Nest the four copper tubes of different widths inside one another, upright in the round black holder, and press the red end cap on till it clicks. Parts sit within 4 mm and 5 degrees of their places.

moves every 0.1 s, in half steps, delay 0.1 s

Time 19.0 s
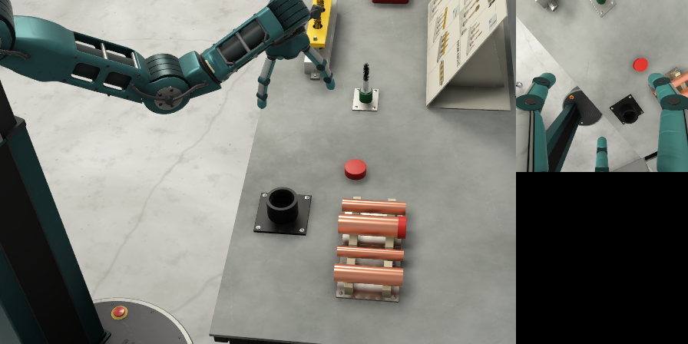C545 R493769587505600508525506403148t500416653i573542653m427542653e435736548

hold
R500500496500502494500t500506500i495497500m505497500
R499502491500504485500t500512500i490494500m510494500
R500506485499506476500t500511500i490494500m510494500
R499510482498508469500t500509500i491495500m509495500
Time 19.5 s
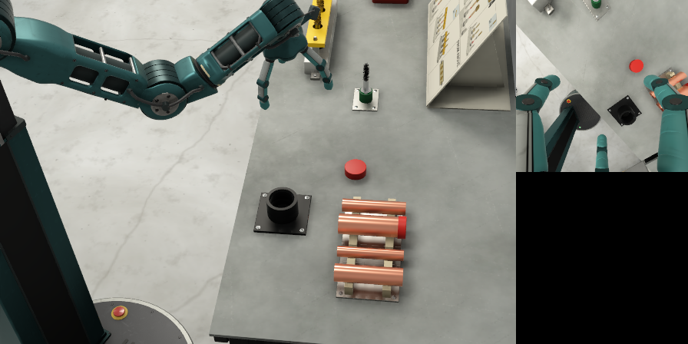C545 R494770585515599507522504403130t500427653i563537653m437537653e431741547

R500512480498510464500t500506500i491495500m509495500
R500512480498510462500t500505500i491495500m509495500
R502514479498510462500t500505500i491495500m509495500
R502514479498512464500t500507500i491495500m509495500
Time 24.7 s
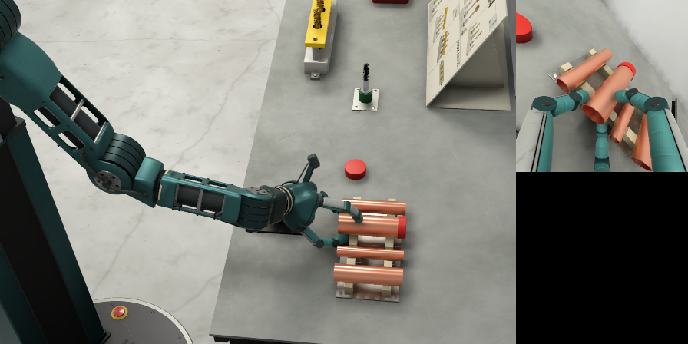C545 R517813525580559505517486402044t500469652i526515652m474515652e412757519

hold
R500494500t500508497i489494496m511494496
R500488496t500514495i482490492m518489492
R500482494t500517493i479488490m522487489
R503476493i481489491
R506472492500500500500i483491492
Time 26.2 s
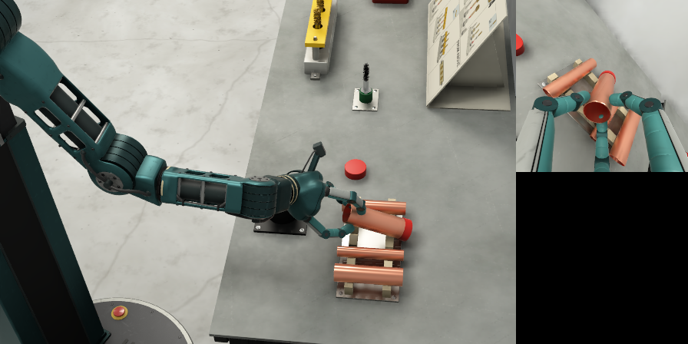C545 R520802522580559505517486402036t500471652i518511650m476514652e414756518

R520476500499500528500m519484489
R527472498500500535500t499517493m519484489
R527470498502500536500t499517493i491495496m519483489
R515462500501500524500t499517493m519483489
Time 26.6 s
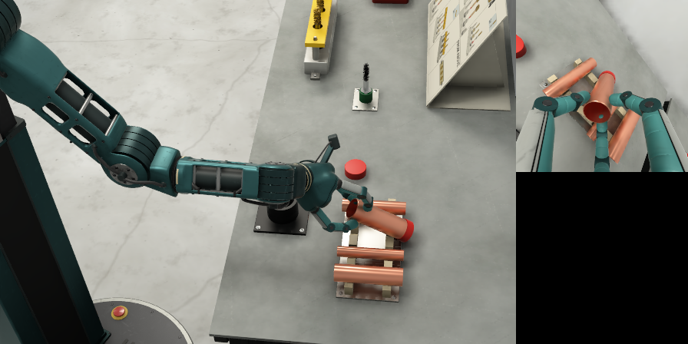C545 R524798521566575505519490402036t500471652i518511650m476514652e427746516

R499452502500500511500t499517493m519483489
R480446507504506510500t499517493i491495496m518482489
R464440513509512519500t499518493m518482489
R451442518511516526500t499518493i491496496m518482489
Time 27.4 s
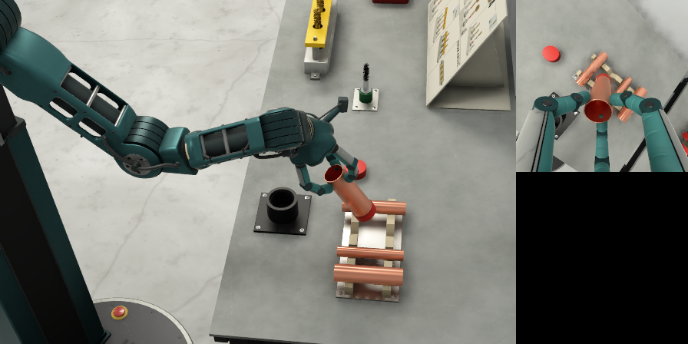C545 R510778527539592507504505400036t500471652i519511651m476514651e426747518

R441492527514518528500t499518493i493496497m518481489
R446496525512518527500t499518493m517482490
R449496524512520527500t499517493i493497497m516482490
R449496522514520528500t499517493i493497497m517481490
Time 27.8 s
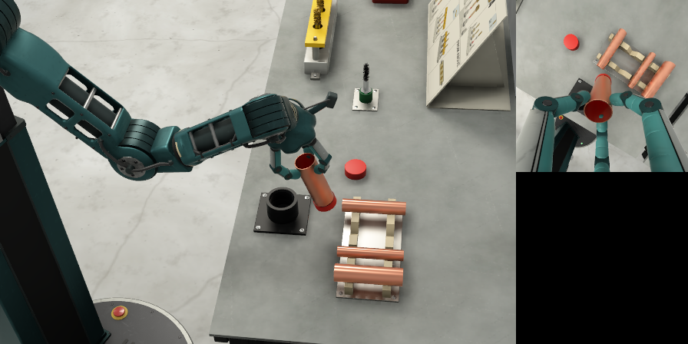C545 R497777533521597512489515402036t500471652i519511651m476514651e423750520

R452496521514518528500t499518492i494497497m517481489
R458498517511516524500t499518492m517481489
R464498513509514519500t499518492m517481489
R469500511509512515500t499517493m516481489
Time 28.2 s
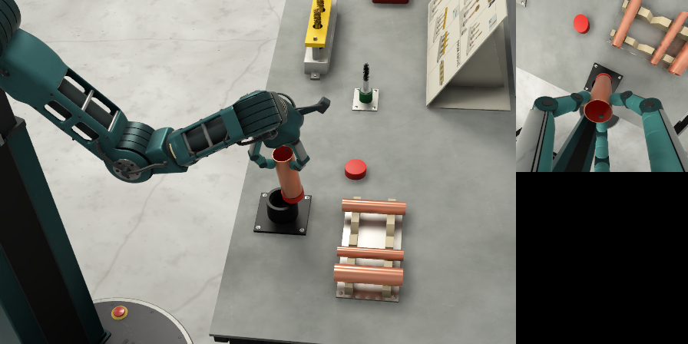C545 R487777538504598519472520406036t500471651i519511650m476514651e420752520

R475500509506508511500t499517493i494497498m516481489
R482502507t499517493i494498498m516480489
R487502505t499517493i494498498m516480489
R492502503t499517493i494498498m516480489
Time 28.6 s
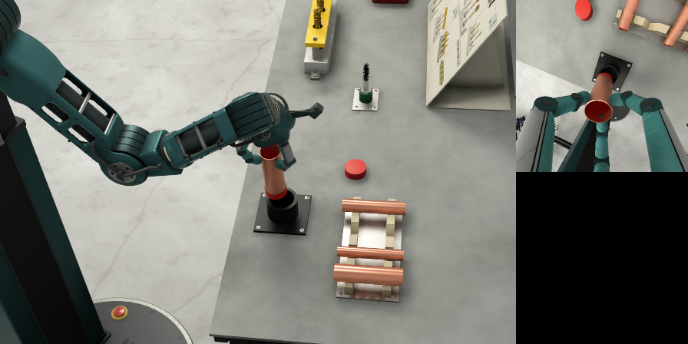C545 R482777540499597523466521408036t500471651i519511650m476514651e418754521

Rt499517493i494498498m516480489
Rt499517493i494498498m516480489
Rt499517493i494498498m516480489
Rt499517493i494498498m516480489
Rt499517493i494498498m516480489
Rt499517493i494498498m516480489
Rt499517493i494498498m516480489
R501498498t499517493i494498498m516480489
R509502493501500498500t499517493i495498498m516480489
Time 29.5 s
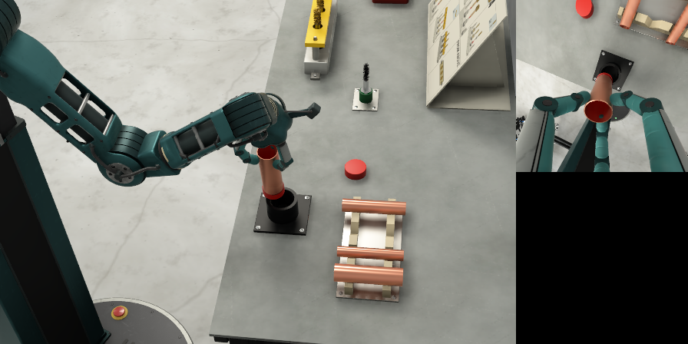C545 R481777540499597523467521408036t500471651i519511651m476514651e418754521

R516506487t499517493i495498498m516480489
R515508489499500497500t499517493i495498498m516480489
R509510495t499517493i494498498m516480489
R504514502497500501500t499517493i494498498m516480489
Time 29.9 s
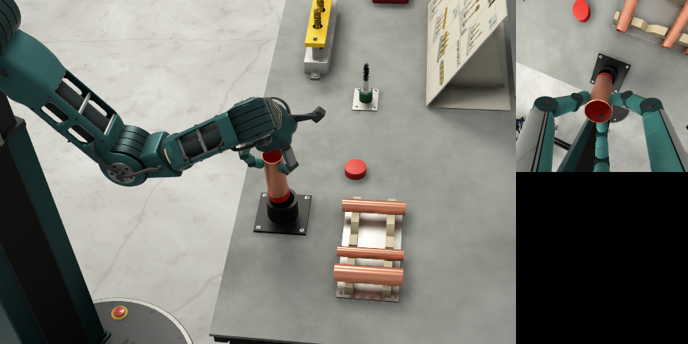C545 R484779538500597522467521408036t500471651i520511651m476514651e419754520

R502518505495500502500t499517493i495498498m516480489
R503518512488500502500t499517493i495498498m516480489
R505518515486500503500t499517493i495498498m516480489
R503512512t499517493i495498498m516480489
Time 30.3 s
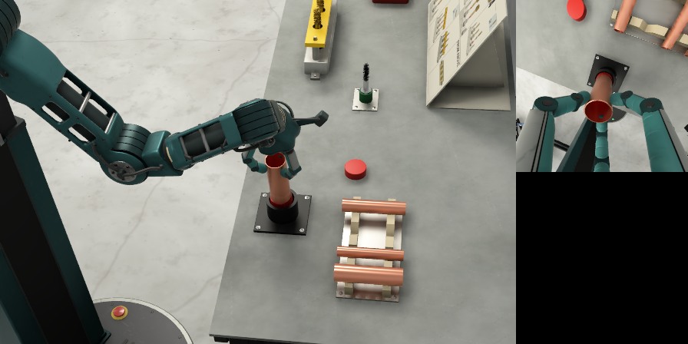C545 R485783540499599516466515407036t500471651i520511651m476514651e419754523

R500502504497500501500t499517493i495498499m516480489
R498498499t499517493i495498499m516480489
Rt499517493i495498499m516480489
Rt499517493i494498498m517480489
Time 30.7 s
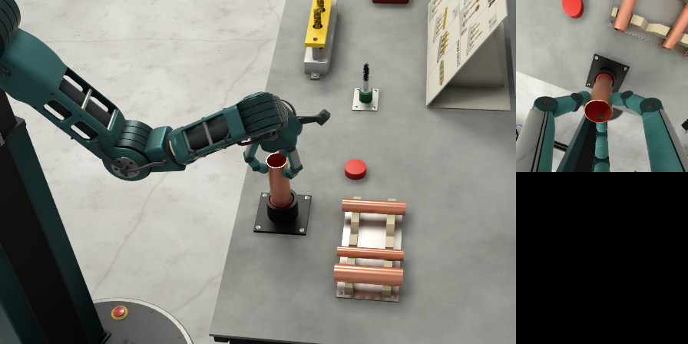C545 R485785540498599514466512407036t500471651i520511651m476514651e419753523

Rt499518493i494498498m517480489
R500508504497500501500t499517493i494498498m517480489
R502524510493500501500t499517493i494498498m516480489
R502532510492500503500t499517493i494498498m516480489
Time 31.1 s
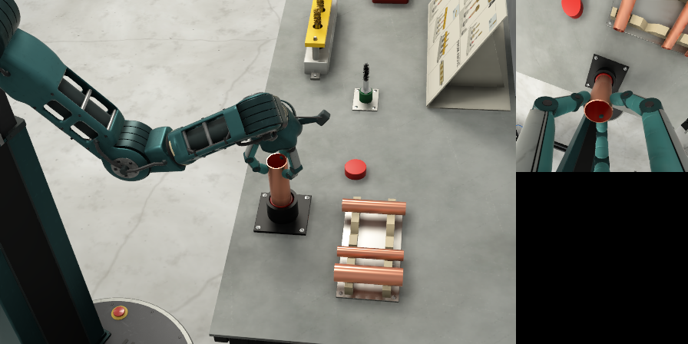C545 R485786541497599512466511406036t500471651i520511651m476514651e419754524

R501526507495500502500t499518493i494498498m516480489
R501518503t499517493i495498498m517480489
R500510500t499517493i495499498m516480489
R498506499t500509497i497499499m509491496
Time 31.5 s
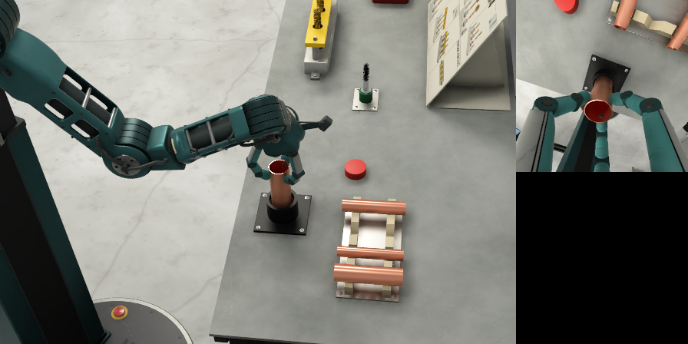C545 R486792542496600509466507406036t500471651i519511651m476514651e419754525

Rt500501500i500500501m501500500
Rt500499500i501501500m499500500
Rt500499500i502501500m499501500
Rt500498500i502501500m499501500
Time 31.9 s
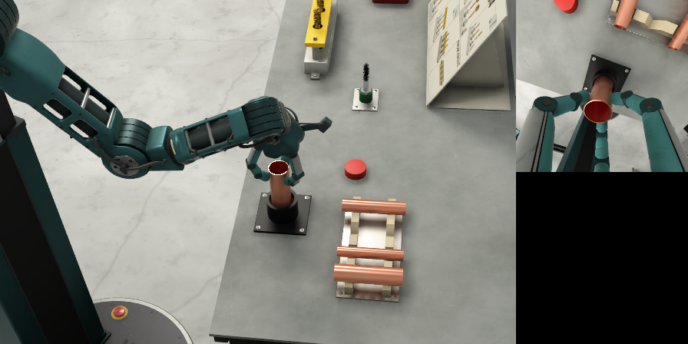C545 R486792542496600509466507406040t500469652i521512651m475515652e418754525

Rt500498500i503501500m498501500
Rt500497500m497501500
Rt500498500i505503500
Rt500499500i506504501m498501500
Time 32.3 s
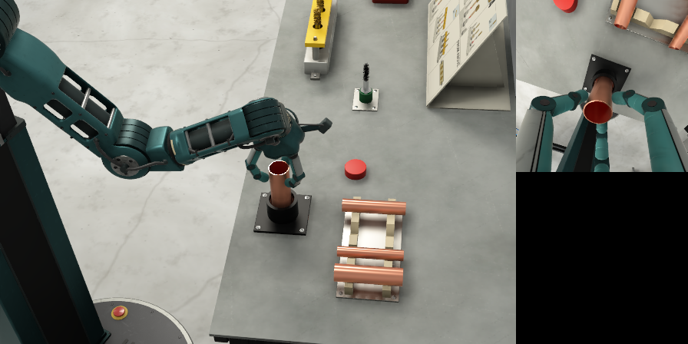C545 R485792542496600509466507406045t500466652i523513651m472516652e418754525

hold
Ri504502501m498501500
Rm499501501
hold
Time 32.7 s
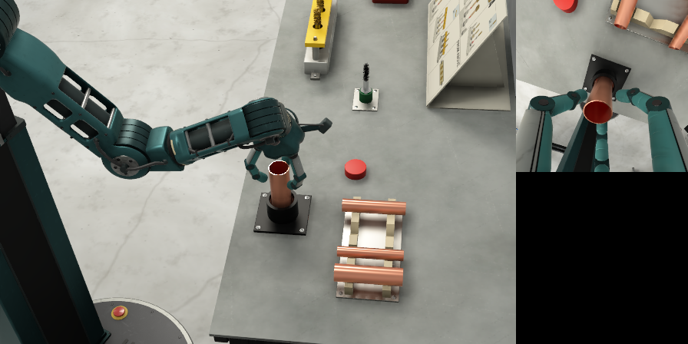C545 R485792542496600509466507406052t500466652i530517652m470517653e418754525

Rt500499500
hold
R500490500
R500472500
R507464490498496495500t500501500i498499500m503498499
R516470472493490486500t500504499i494496498m507496498
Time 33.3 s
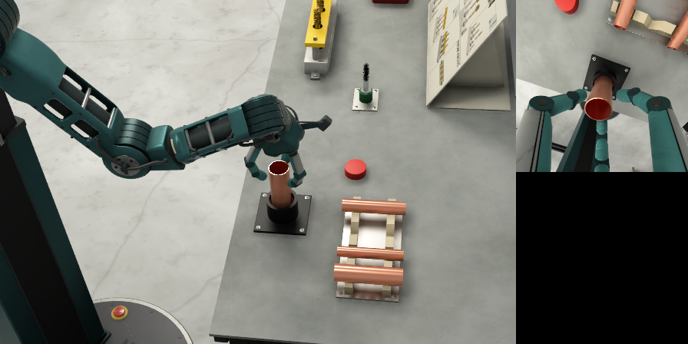C545 R486788542497600509467507406053t500465652i530517652m470517653e420753525

R526480454489484480500t500500501i499499500m502499500
R534488440486480477500t500500501i502501501m498501501
R535496432484478476500i503502501
R533506432484476476500
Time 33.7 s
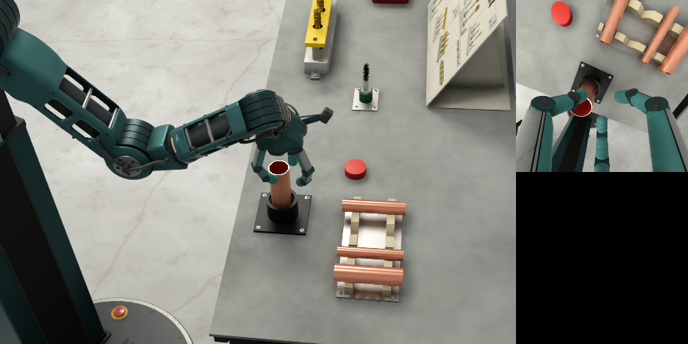C545 R492784531512599501480503402049t500466653i528516652m472516652e421752521

R530516434484476476500
R526526437484476476500
R522532442484476476500
R518538447484478476500
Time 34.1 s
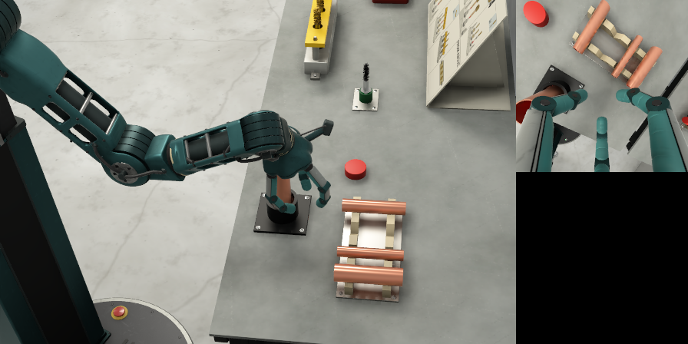C545 R499789517530595493497494400051t500466653i529517652m471517653e419752517

R517542451485478474500
R517544455484476476500
R517544455484476476500
R518544458486476477500
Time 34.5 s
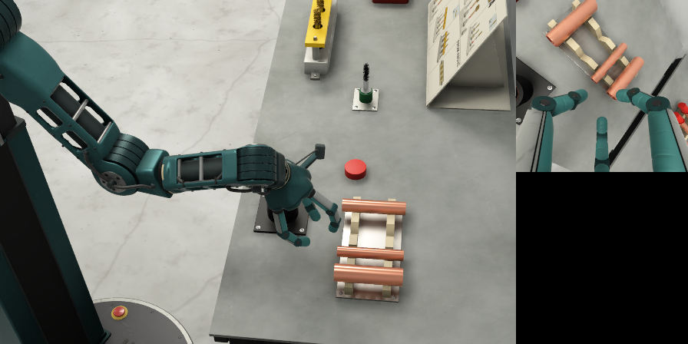C545 R503797506548587490512481403051t500466653i529517652m471517653e415755514

R517538464485476479500
R517530470486480481500
R515526476490486487500
R514520482
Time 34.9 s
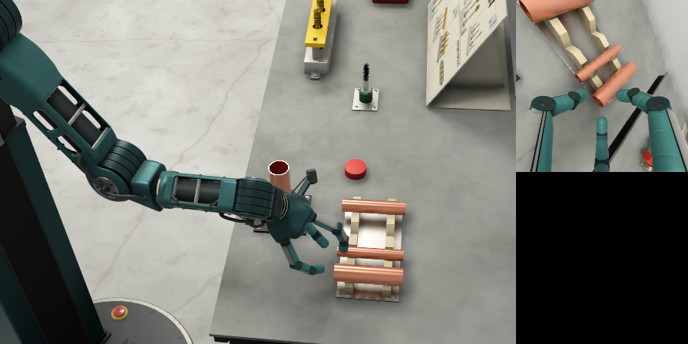C545 R507805498562578490524469408051t500466653i529517652m471517653e415755511

R511514489499498497500
R507508494
hold
hold
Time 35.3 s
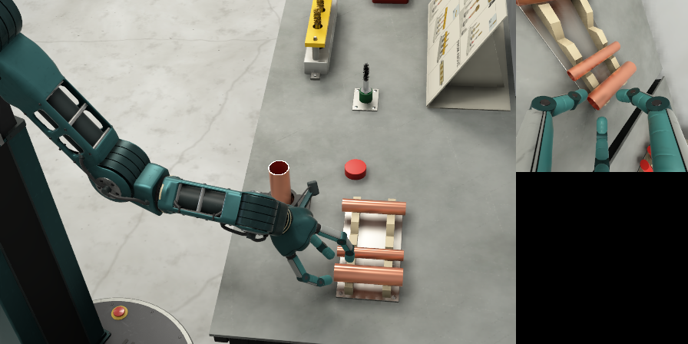C545 R510808496564576491525468409051t500466653i529517652m471517653e416753510

R500500500
hold
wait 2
R506510500
R513518499
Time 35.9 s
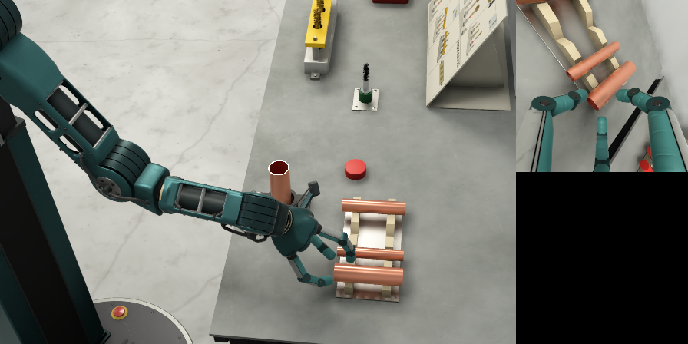C545 R510809496564576491525468409051t500466653i529517652m471517653e417753510

R516522498
R514520497
R512514498
R506506500
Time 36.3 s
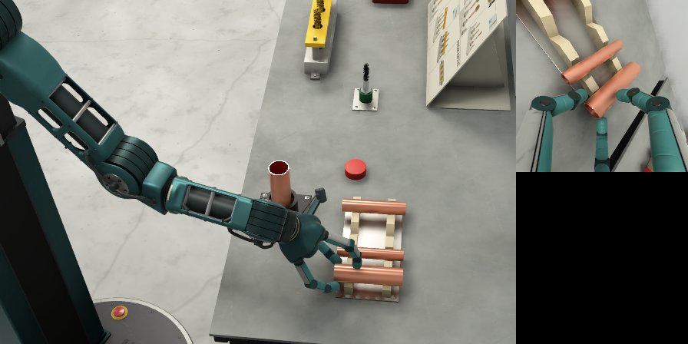C545 R513813496564576491525468409051t500466653i529517652m471517653e421749509

R502502501
R500502500499500502500
hold
Rt500504500i498499500m503498500
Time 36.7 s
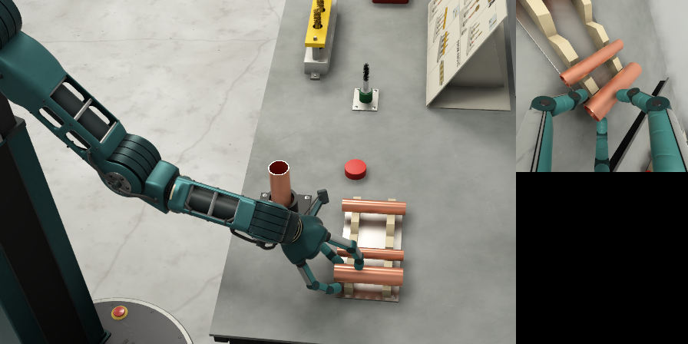C545 R514813496563577490525468409051t500466653i529517652m471517653e422749509

Rt500506500i496498500m505497500
Rt500506500
Rt500506500i500500501m505497500
Rt500501500i501500500m505497500
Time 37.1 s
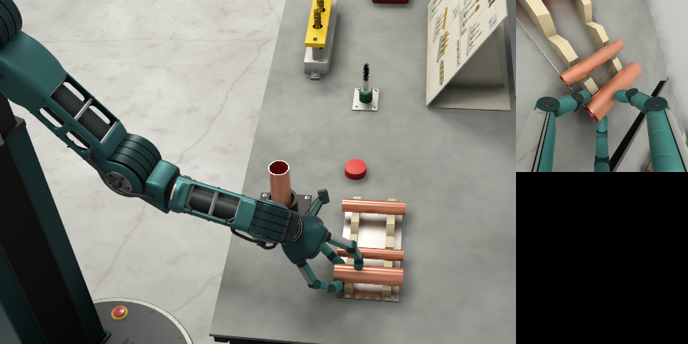C545 R514813496563577490525468409042t500472653i527516653m476514653e422749509

Rt500500499m502499499
Rt500505498i494496498m505497498
Rt500506498
Rm504498498
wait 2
R500490500t500506498i494496498m506497498
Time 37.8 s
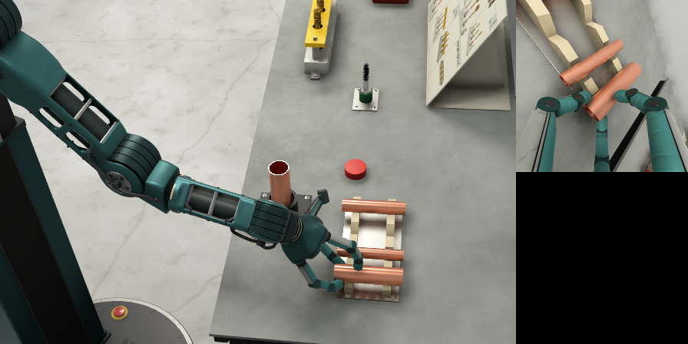C545 R514813496564577490525468409041t500472653i527516653m477513652e422749509

R503480499t500507498m506496498
R507472499i496497499
R509468499i499499500m507495497
R511468500t500504499m505497498
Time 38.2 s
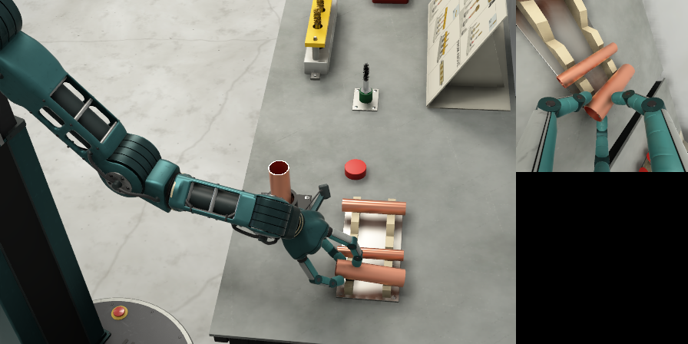C545 R515808496563577490525468409036t500473652i522513651m477514653e422749509

R512468498m505496498
R514468497i499499499m506496497
R517470496t500506498i498499499m507495497
R519472497i497498499m508495497
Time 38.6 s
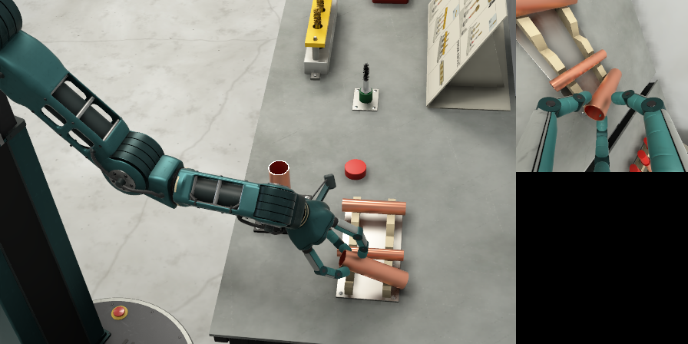C545 R518801495563577490525468409036t500473653i521512651m477513652e424746508

R520474498t500507497i497498499m508495497
R512484498t500508497m508495497
Rm508495497
Rt500507498m508495497
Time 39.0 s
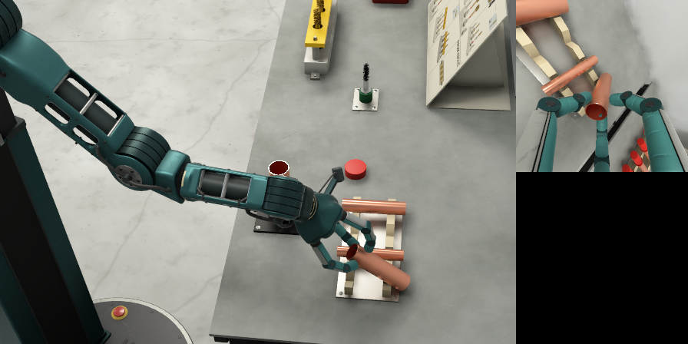C545 R521798495563577490525468409033t500474652i519511650m477513652e427744508

hold
Rt500509497i497498499m511493496
R500500500501500498500t500514494i491495495m518489491
Rt500518492i487492493m522487488
hold
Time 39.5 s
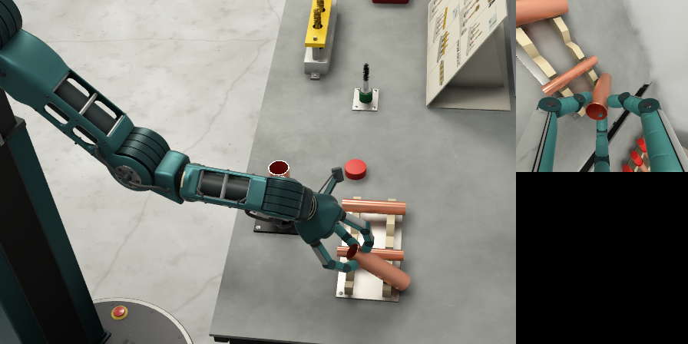C545 R521798495564576491525468409028t500474652i513508647m478513652e427744508

R500494500t500519492i492495496m523486488
R500478500m523486488
R497460501
R488448508507508505500
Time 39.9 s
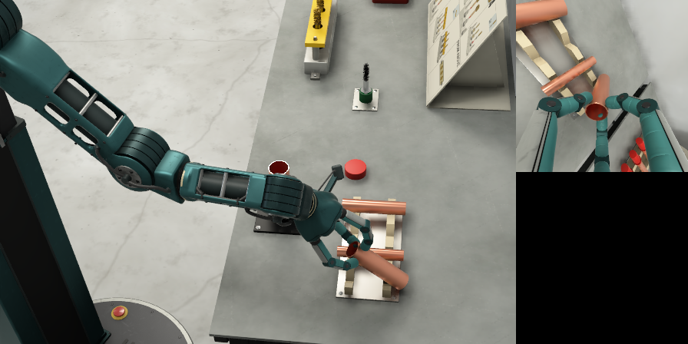C545 R521794495564577491525468409028t500474652i513507648m478513652e426744508

R480442517514516513500
R475438524518520519500m522486488
R474436526520522519500
R472436530521522517500
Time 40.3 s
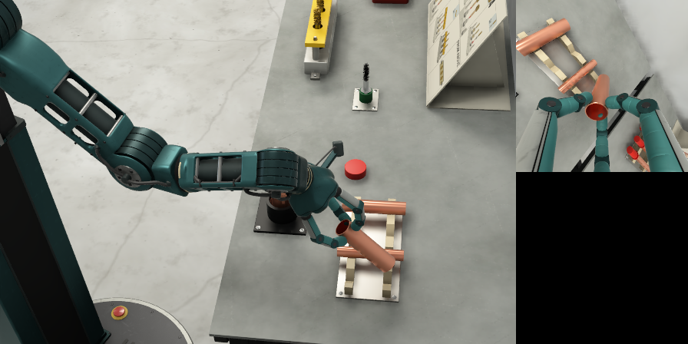C545 R515781499553585492515482403028t500475652i513507648m478513652e427744508

R471438533521522517500m522486488
R469442537519524517500m522486488
R468446541519524517500m522486488
R464452544521524517500m522486488
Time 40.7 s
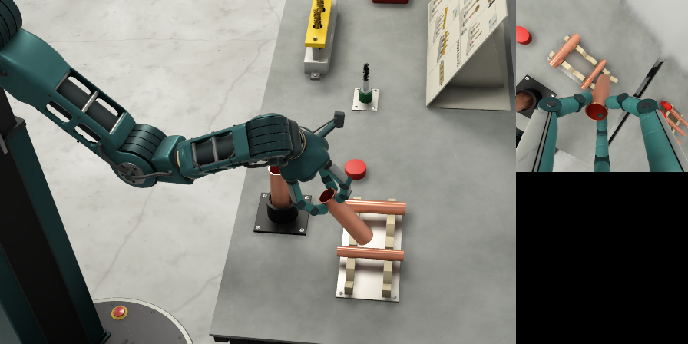C545 R508769507540591497498498400028t500475652i513507648m478513652e428744510

R462456545522524516500m522485488
R459464546522524516500m522485488
R457470545520524515500m522485488
R457472545521524513500m522485488
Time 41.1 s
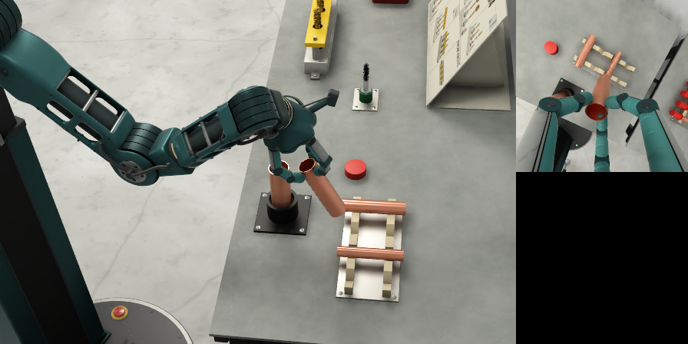C545 R499761517530595505480512403028t500475652i513507648m478513652e427746512

R457476545522526514500m522485488
R455480544522526514500m522485488
R453484543523524512500m522485488
R455486544523524512500m521485488
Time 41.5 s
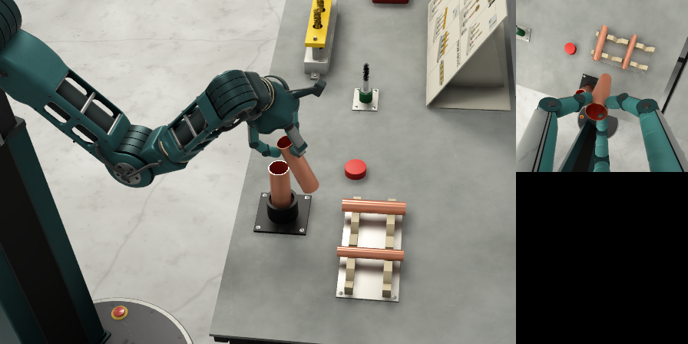C545 R489756527523596516460524411028t500475652i513507647m478513652e422750515

R457490540523524512500m521485488
R462494534521522511500m521485488
R466496529518518510500m521485488
R472498525512514507500i492496496m521485489
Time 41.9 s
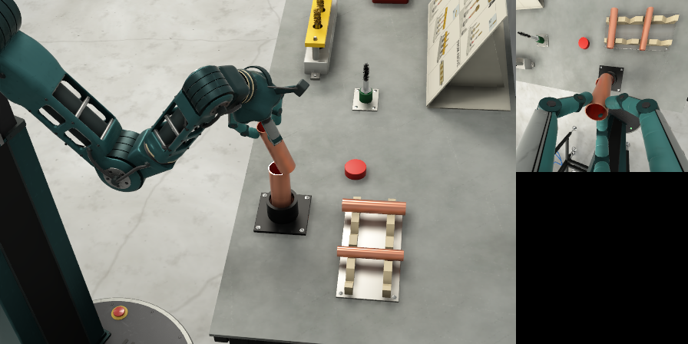C545 R481755535518594528444533424027t500475652i513507647m478513652e416755517

R475502522509508504500i492496496m521484489
R482504516506504502500i492496496m521484489
R487504510i492496496m522484488
R494502504i492496496m521484488
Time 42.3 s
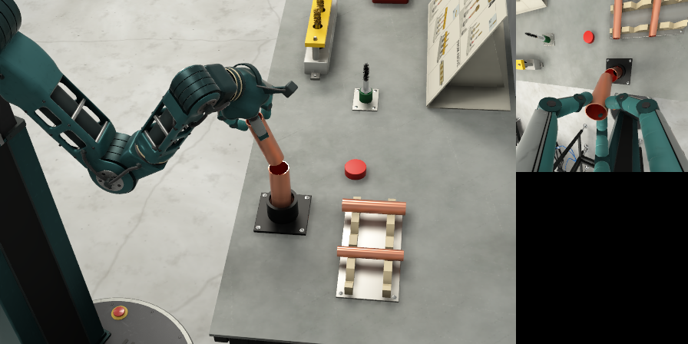C545 R477756539518594531440535428027t500475652i513507647m478513652e413757519

Ri492496496m521484488
Ri492496496m521484488
Ri492496496m521484488
Rt499518493i492496496m521484488
Rt499518493i492496496m521484488
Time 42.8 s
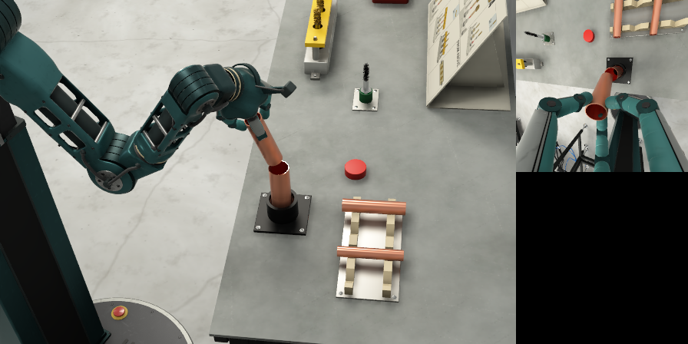C545 R476756539517594531440535428027t500475652i513507647m478513652e413757519

Ri492496496m521483488
Rt499519492i492497496m521483487
Rt499519492i492497496m521483487
R507502494t499518492i492497496m521483488
R514506488t499518492i492497496m521483488
